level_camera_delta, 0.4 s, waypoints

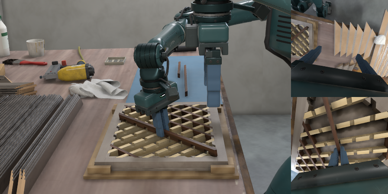R 26 468 1174, 13 99 11, -74 17 -65, 8. L 106 250 815, 0 100 1, -8 1 -100, 110. Base. Camera 516, -1 30 95, 100 4 0

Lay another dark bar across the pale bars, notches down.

R498505497500501501492 B500500500
